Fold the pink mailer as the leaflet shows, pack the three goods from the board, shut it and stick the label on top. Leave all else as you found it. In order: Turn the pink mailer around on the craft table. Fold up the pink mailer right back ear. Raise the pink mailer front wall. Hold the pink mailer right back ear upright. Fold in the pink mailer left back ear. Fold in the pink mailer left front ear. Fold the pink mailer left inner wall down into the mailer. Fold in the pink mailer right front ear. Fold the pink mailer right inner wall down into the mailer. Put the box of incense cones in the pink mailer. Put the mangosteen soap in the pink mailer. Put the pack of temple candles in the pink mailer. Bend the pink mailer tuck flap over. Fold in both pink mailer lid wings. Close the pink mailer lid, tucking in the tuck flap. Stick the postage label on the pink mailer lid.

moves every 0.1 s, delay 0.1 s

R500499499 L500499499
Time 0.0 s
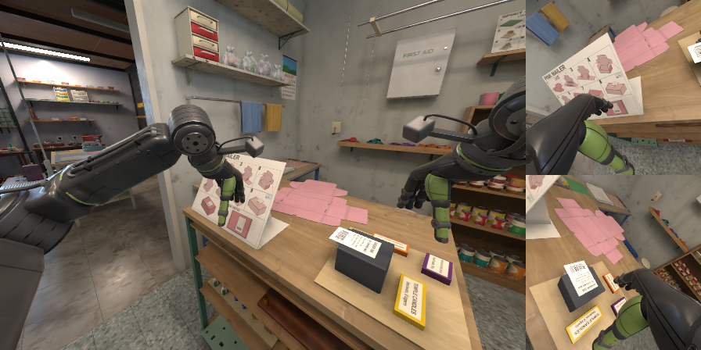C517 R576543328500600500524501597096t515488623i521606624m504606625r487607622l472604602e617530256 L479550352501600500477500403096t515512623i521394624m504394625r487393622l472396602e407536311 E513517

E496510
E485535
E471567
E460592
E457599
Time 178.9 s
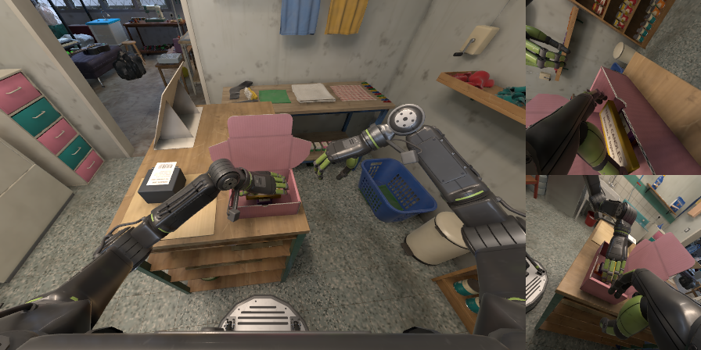C548 R551601344491600501401491508042t515518624i524575625m506575625r490540566l478539560e611582283 L498629347497591541400500493096t515532610i521375611m504374612r488374608l471379588e416607289 E500548

Rt500499500i500501500m500501500 L499474499
Rr500500501l500500501 L499460499500499500500
L499457499500498500500
L498459498499496499500
L498463498499492497500e507491511
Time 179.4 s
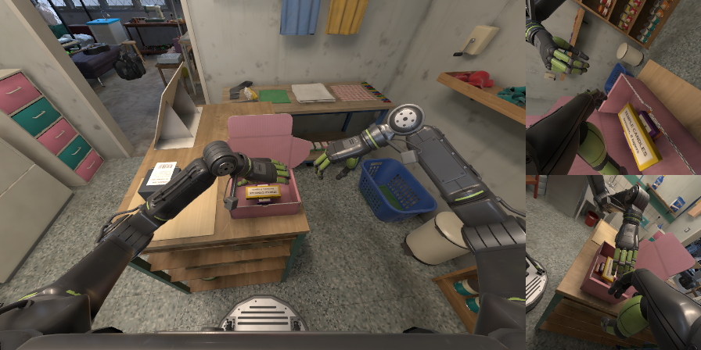C548 R551601344491600500401491508041t515519624i524575625m506575625r490540566l479539560e611582283 L498612347497591541400500491096t515532610i521375611m504374612r488374608l471379588e417601295 E500548

L497466498499487496500e508494508
L496469498498483494500
R492501500500499500500 L496471497498479493500
R478508501500496500500 L496474497498476493500
R467512502501494500500 L495474497497475492500
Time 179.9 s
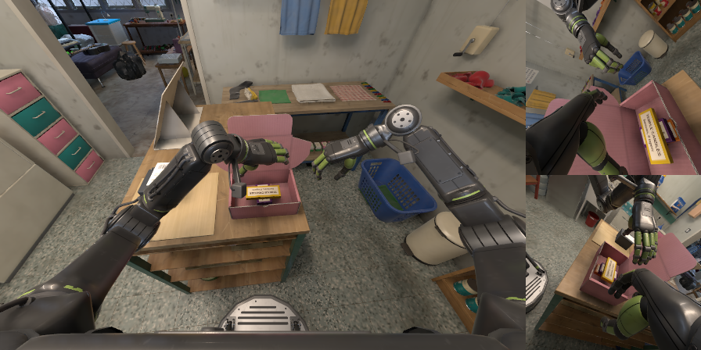C548 R549602344491600500401491507041t515519624i524575625m506575625r490540566l479539560e610582284 L497595346494593536409509461096t515532610i521375611m504374612r488374608l471379588e421598299 E500548

R464513503501493499500 L494475498497475492500
R465514503500493499500 L495475497498475492500
R465514503500493500500 L496474497498475492500e514486513
R472510502501495500500 L496474496497475492500e507476517
R486504500 L495474496497475493500e503469518
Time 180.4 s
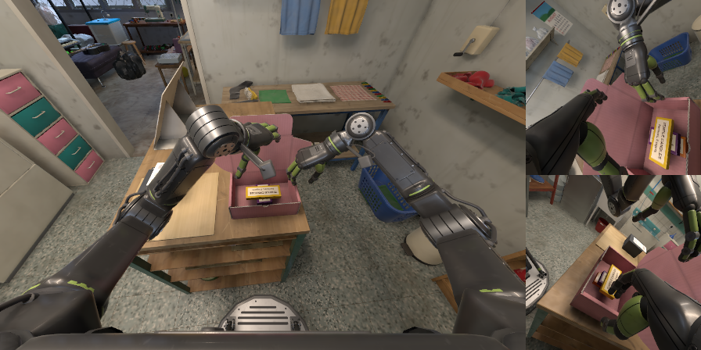C548 R530610346492600499401492493041t515519624i524575625m506575625r490540566l479539560e598587293 L495582345494596528440519423096t515532610i521375611m504374612r488374608l471379588e429593304 E500548

R496500499 L495474497497475493500e503466517
L496475497497476492500e496456517
L496476499497477492500e485441516
L495476502498478493500e484437512
L495478509498481494500e489445506
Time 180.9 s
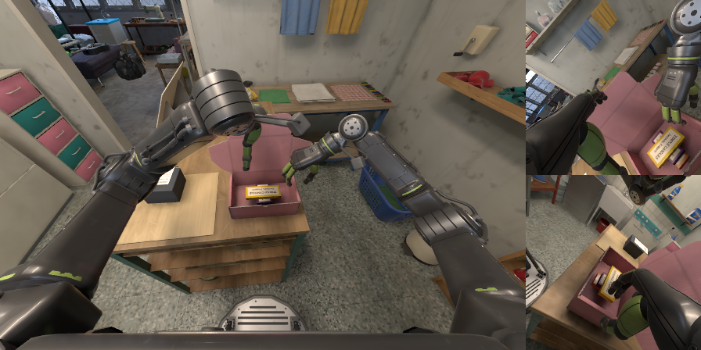C548 R528611346492600500401492493041t515519624i524575625m506575625r490540566l479539560e596588294 L492568344496598520483519403096t515532610i521375611m504374612r488374608l471379588e427570314 E500548

L498482518498486495500e493457502
Re499499501 L501484528499492497500e494465499
L502488538499499499500e495470498
L503490545500503499500e500480499
L503492549500505500500e508489501
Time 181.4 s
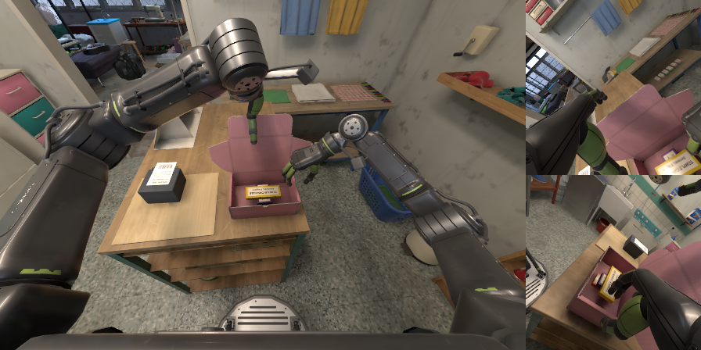C548 R528611346492600500401492493041t515519624i524575625m506575625r490540566l479539560e596588294 L493560359498599517501517401096t515532610i521375611m504374612r488374608l471379588e423546315 E500548

L503494541501505501500
L501497520
hold
L500499498
hold
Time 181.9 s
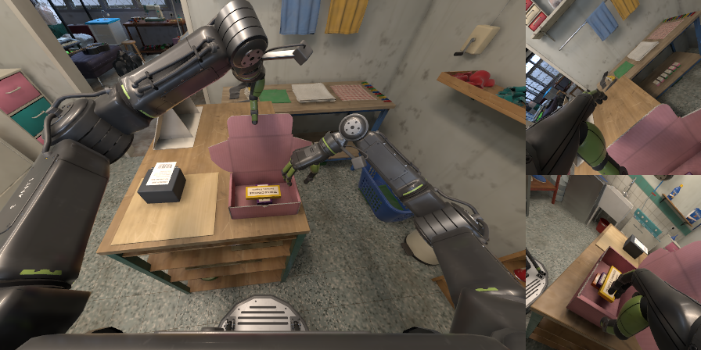C548 R528611346492600500401492493041t515519624i524575625m506575625r490540566l479539560e596587294 L494558373498599517496517402096t515532610i521375611m504374612r488374608l471379588e426543315 E500548

hold
hold
hold
L500499498
hold
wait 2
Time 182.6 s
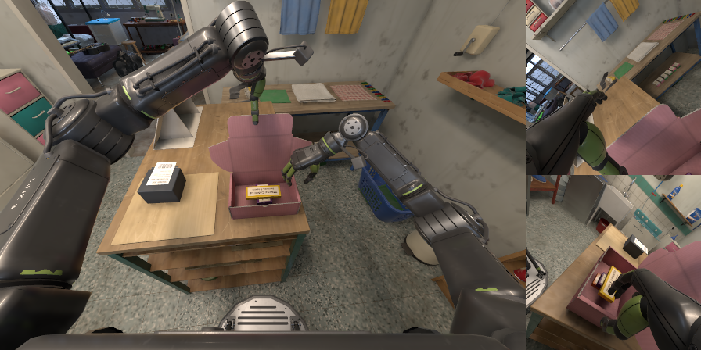C548 R528611346492600500401492493041t515519624i524575625m506575625r490540566l479539560e596588294 L494558373499598518496517402096t515532610i521375611m504374612r488374608l471379588e427543315 E500548

Lt500499501i501501502
Lt500496504i501505505m500503503r500501501
Lt500490508i500509509m500509507r500505505l500502502
Lt500485510i500516511m500510509r500509508l500505505
Lt500484509i500513508m500512509r500512509l501512511
Lt501489505i500512505m500513507r500515509l501515512
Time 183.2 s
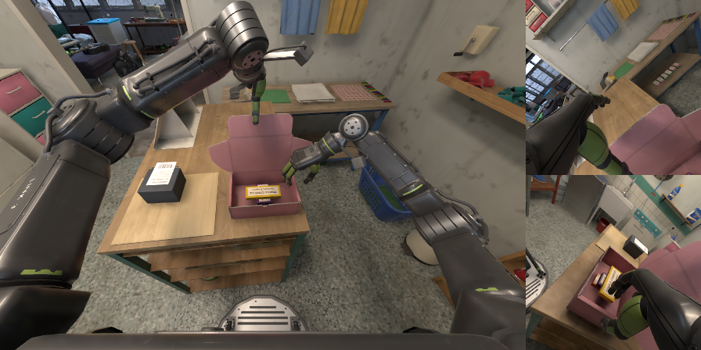C548 R528611346492600500401492493041t515519624i524575625m506575625r490540566l479539560e596588294 L494558373499598518496517402096t515521619i521386621m504382620r488380614l471382591e427543315 E500548

Lt500494502r500510506
Lr500506503l500505504
Lr500502501l500502501
hold
hold
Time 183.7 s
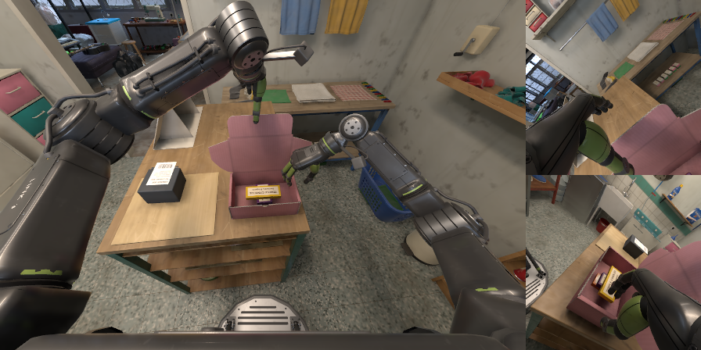C548 R528611346492600500401492493041t515519624i524575625m506575625r490540566l479539560e596588294 L494558373499598518496517402096t515512623i521394624m504394625r488393622l472395602e427543315 E500548

Ll501501501
hold
hold
Ll500499500
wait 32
R500507499t500506500i500496500m500496500 L499509499500501500500t500492502i500506502m500505500r500505500l500504502
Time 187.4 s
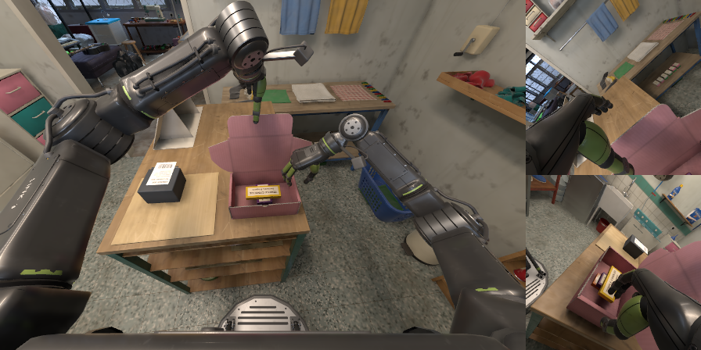C548 R528611346492600500401492493041t515519624i524575625m506575625r490540566l479539560e596588294 L494558373499598518496517402096t515512623i521394624m504394625r488393622l473397603e427543315 E500548

R500515500i500495500m500495500 L499520499t500489502i500510502
R499518500499500500500 L499525499m500505500r500505500l500504502
R498518500t500504500i500495500m500495500 L499524499t500494500i500505500m500505500r500505500l499505502
R499518500t500504500i500495500m500495500 L499523498500501499500t500496500i500503500m500505500r500505500l499505502
R500516500i500495500m500495500 L499521498t500497500i500503500m500505500r500505500l499505502
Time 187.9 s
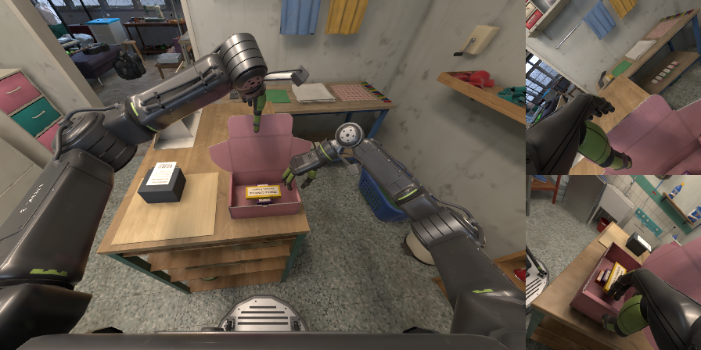C548 R528619346492600499401492493030t515525624i524569625m506570625r490540566l479539560e596591292 L494568373499598517495517402084t515501625i521404626m504400625r488399622l473405607e425549315 E500548

R500509499t500504500i500495500m500495500 L499513499t500496500i500504500m500505500r500505500l499506501
R499502499500500501500t500504500i500495500m500495500 Lt500496500i500504500m500505500r500505500l500504500
R499499499t500504500i500495500m500495500 Lt500496500i500504500m500505500r500505500l500502500
Rt500504500i500495500m500495500 Lt500496500i500504500m500505500r500505500l499498499
Rt500504500i500495500m500495500 Lt500496500i500504500m500505500r500505500l499497498
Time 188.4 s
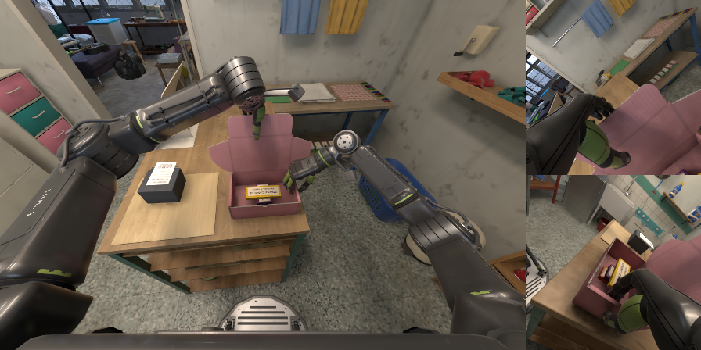C548 R528624347491600499401491493016t515531624i524562625m506562625r490540566l479539560e595593291 L494575373499598517494517402072t515496625i521410626m504408625r488407622l474417611e423553315 E500548

Rt500504500i500495500m500495500 Lt500496500i500504500m500505500r500505500l499496498
Rt499504500i500494500m500495500 Lt500496500i500504500m500505500r500505500l499492498
Rt499505500i500500499m500500499 Lt500496500i500504500m500505500r500505500
Rt500506498i499496498m500497498 Lt500496500i500504500m500505500r500505500
Rt502519493i498490496m499491496r500500498l500500498 Lt500496500i500504500m500505500r500505500
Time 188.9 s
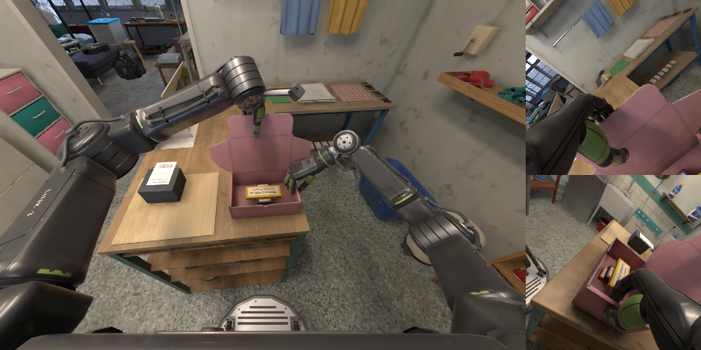C548 R528623347491600499401491493007t515535625i524557626m506557626r490540566l479539560e595593291 L494574373499598517494517402060t515490625i521416626m504415625r488415622l473412610e424553315 E500548

Rt504529485i497483493m499484492r500500497l501500497 Lt500496500i500505500m500505500r500505500
Rt504532484i496482492m499483491 Lt500496500i500505500m500505500r500505500
Rt504532484i495482492m498483491r500500497l501501497 L499499498t500496500i500505500m500505500r500505500
Rr500500497 Lt500496500i500506500m500505500r500505500
Rl500500498 Lt500496500i500506500m500505500r500505500
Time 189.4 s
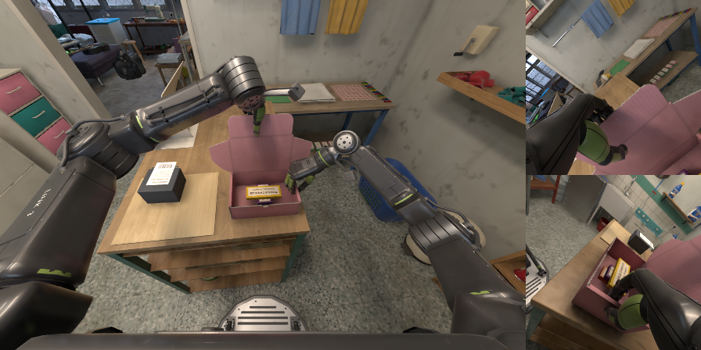C548 R528624347491600499401491493004t516537624i522556625m510556625r490540563l479539557e595593291 L494574373499598517494517402047t515485625i521423626m504423625r488422622l472410609e423553315 E500548

Rr500500497l500500498 Lt500496500i500506500m500505500r500505500
Lt500496500i500506500m500505500r500505500
Rr500501497l500501498 Lt500496500i500506500m500505500r500505500
Lt500496500i500506500m500505500r500505500
Lt500496500i500506500m500505500r500505500
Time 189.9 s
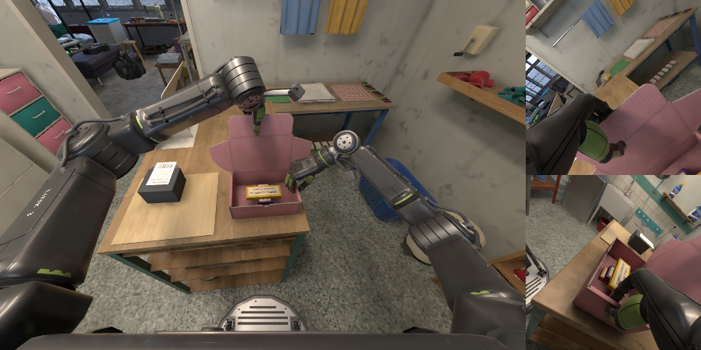C548 R528624347491600499401491493003t514536624i519555625m508555625r490540559l479540553e595593291 L494574373499598517494517402033t515479625i521432626m504430625r488430622l472410609e423553315 E500548

Rt505533483r499501498l500501498 Lt500495500i500506500m500505500r499505500
Lt500495500i500506500m500505500r499505500
Lt500495500i500506500m500505500r500505500
Rr500502499 Lt500495500i500506500m500505500r500505500
Lt500495500i500507500m500505500r500505500
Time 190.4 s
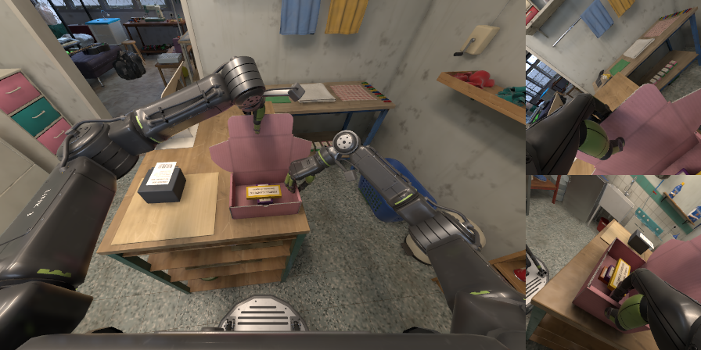C548 R528624347491600499401491493003t514537624i519555625m508555625r490542556l478541551e595593291 L494574373499598517494517402018t515472625i521441626m504438625r487437622l472410609e423553315 E500548

Lt500495500i500507500m500505500r500505500
Lt500495500m500505500r500506500
Lt500495500m500505500r500506500
Ri501483492m497483490 Lt500495500m500505500r500506500
Lt500493498i500506498m500501499r500508500
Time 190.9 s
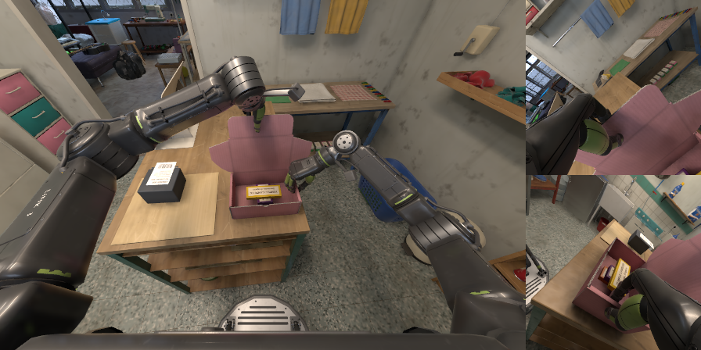C548 R528624347491600499401491493003t514537624i519555625m508555625r490543556l478541551e595593291 L494574373499598517494517402004t515466625i521448626m504446625r487445622l472410609e423553315 E500548

Lt502481493i499513495m500503498
Ri502481491m501485492 Lt503470485i498520491m500505496l501501500
R499498499 L499499499500500500500t504467483i498521490m500506496
R499497499i501482492 Li497523489m500506497r501506497l500501500
Rt501533483i495489496m495482489 L498498499r502507496l500502501
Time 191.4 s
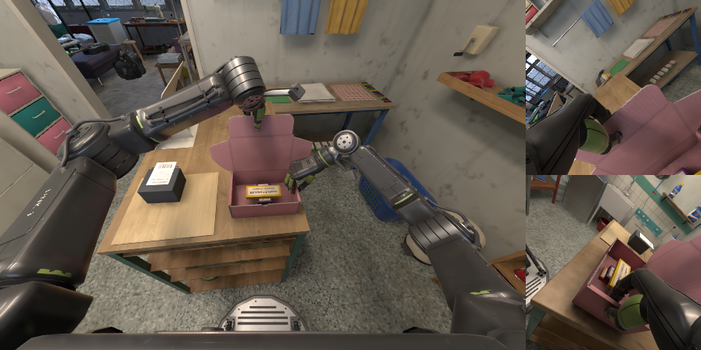C548 R528623347491600499401491493003t517536624i526555625m510555625r490543556l478541551e595592291 L494575372499599517494517402000t516462624i521449626m504450623r487452623l473411609e424553315 E500548

Ri494492497
Lm501504498r501504497
Ri496487495m498483491 Ll500499500
L499499499
Rt503532484i496486494m499484492 L499501499503500501500
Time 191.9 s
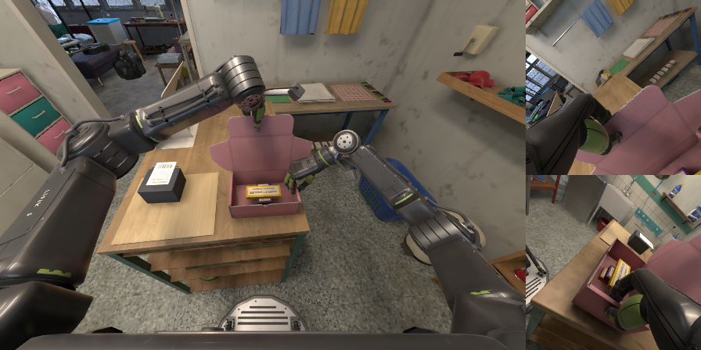C548 R528623347491600499401491493003t516537624i525556626m506555625r490543556l478541551e595592291 L494574372499599517494517402000t516463624i522450625m505451623r487453621l472413610e423553315 E500548

Rm501486492 L500503497505500501500
L500503491509500501500
Ri497485494m499484491 L499503484513499501500e490505497
Rm502486492 L499504479517499502500e491505497
R499498499 L499505478519500502500
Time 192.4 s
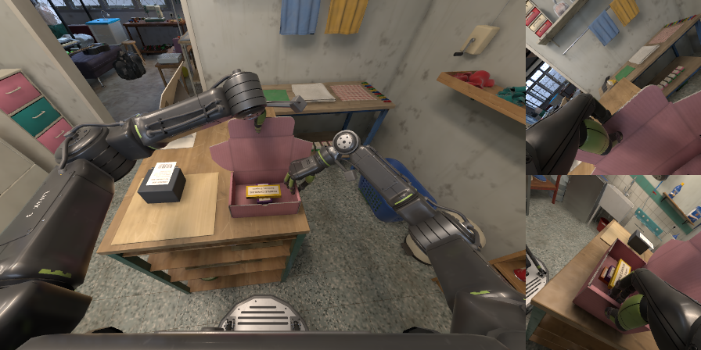C548 R528624347491600499401491493003t514537624i524555626m503555625r490543556l478541551e595593291 L494575370498595530495530405000t516463624i522450625m505451623r487453621l472412610e421555315 E500548

L500507481519500501500
Rm496482490 L499507486519500501500
L499508489518500502500
L499509491518500502500
Ri495486494m497483491 L499509492519500502500e501510499
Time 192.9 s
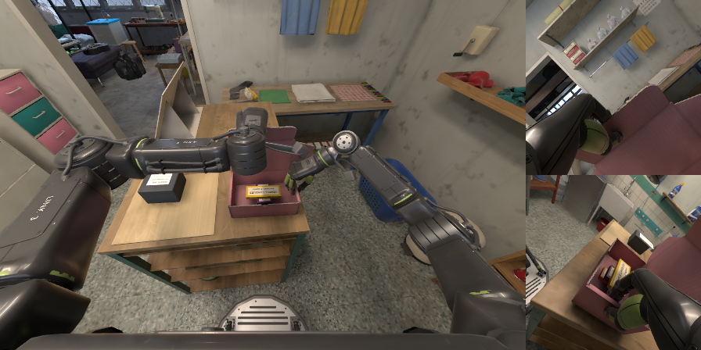C548 R528624347491600499401491493003t516537624i526555626m507555625r490543556l478541551e595593292 L495575362496579561493561421000t516463624i522450625m505451623r487453621l472412610e419559314 E500548

L499510492519500502500e502510499
L498510493517500501500e503510499
Ri497484493m496482489 L499511493515500501500
L499512493513499501500
L498513493510499501500
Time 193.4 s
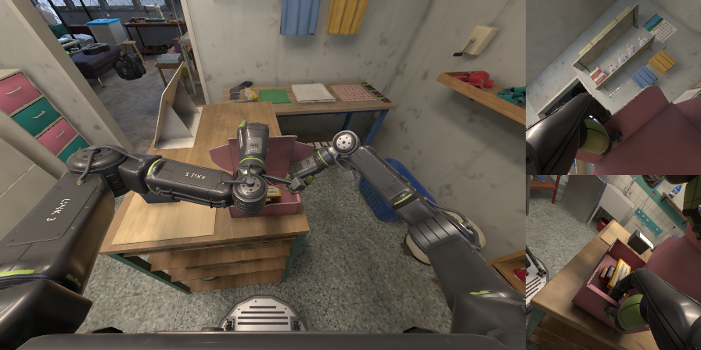C548 R528624347491600499401491493004t516537624i524556626m509555625r490543556l478541551e595593292 L495577359495555584492583445000t516462624i522450626m505450623r487452621l472412610e420564314 E500548

Ri496486494m500485492 L498514494507500501500
L499514495505500501500t502470485r502506497
L499514496503500501500
Rm495482489 L499514497502500501500e500513497
L499514498e499515496
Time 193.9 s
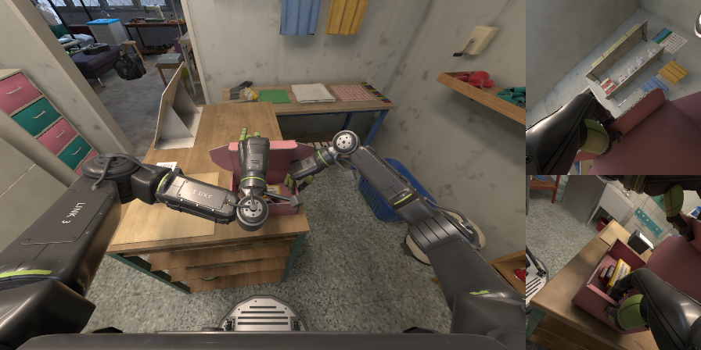C548 R528624347491600499401491493003t517537624i526555626m510555625r490543556l478541551e595593292 L496581357494542591491590458000t516462624i522450626m505450623r488453621l472412610e422569313 E500548

L498514499500499501500t502469485i497522489r501504498e499514496
Rt503532484m498484491 Le499510497
Lt503468484i497522490r500503498
hold
Rt504532484i495485493m500485492
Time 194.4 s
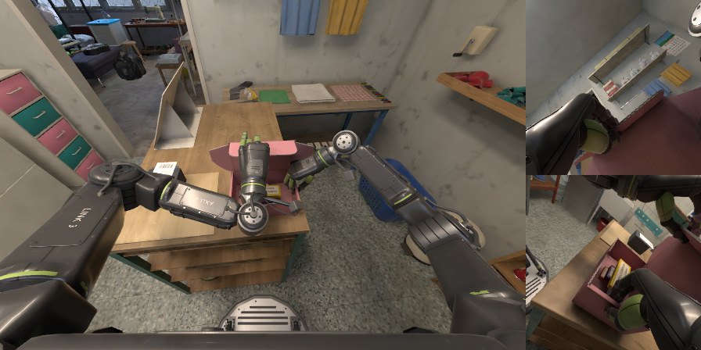C548 R528624347491600499401491493003t516537624i526555626m505555625r490543556l478541551e595593292 L495583356494538592491592462000t516462624i521448626m505449623r488452621l472412610e422573312 E500548

L498510500497499500500t502476489i498517493m500505498r501503499
L499513496496497495500t501491497i499506498m500502499r501501500e504519495
Ri496484493m503487493 L499516491496495490500t500501500i500499500m500499500r500499500e507533490
L499522492496496492500t500503500i500496501m500497500r500497500l500497499e505534488
L499526496t500505500i500496500m500497499r500498498l500496498e501529487
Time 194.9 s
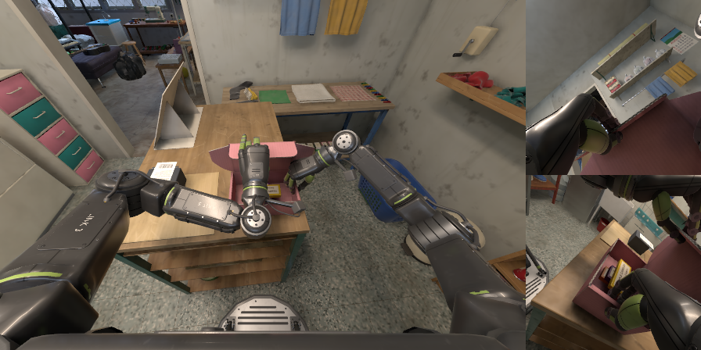C548 R528623347491600499401491493003t515537624i524555625m501555625r490543556l478541551e595593292 L496584355494539592497592461000t516462624i521447626m505447624r487450622l472412610e423580311 E500548

L498528499t500515499i500482498m500489499r501485498l500488495e498527486
L498527502t500522499i500476495m500485499r500480497e497525485
Ri497483492m502486492 L498523504t500521498i499476493m499483497r502480497e498520488
L498515504t499510499i499481493m499487497r501491499l501496498e498513491
L499506501497500500500t499498500i499499500r501497500e498509493
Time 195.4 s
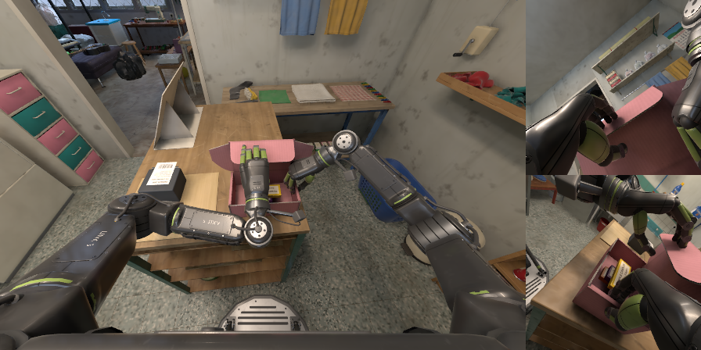C548 R528624347491600499401491493003t515537624i523556626m503556625r490543556l478541551e595593292 L496594353494540591502591460045t516484624i522424625m505423626r487428622l471401605e423592304 E500548

L499498498496500499500t499494501i500508503m499500499l501501501e499506495
Rt504532484i498482492m500485491 L499491495496500499500t500495501i500510504m499505501l500504502e500502499
L499485494495500499500i500507502m500507502r500504500l500506503e500503498
L499476497493500500500i500506501m500507502l500506503e502502499
Rt501532484i494485493m497484491 L499471500492500500500t500499500i500505500l501508503
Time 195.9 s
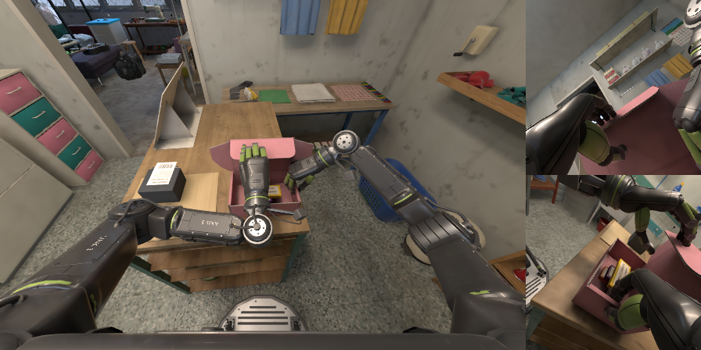C548 R528624347491600499401491493003t516537624i525555625m507555625r490543556l478541551e595593292 L496594352494545589503589455053t515485624i521418625m503417624r488420622l472402605e423595302 E500548

L499480500495500500500i500504500l500508502
L500492499l500506501
Ri495484493m499485492 Ll499506500
hold
Rt502525490i498487495m501489495 L496499499500500499500l500505500
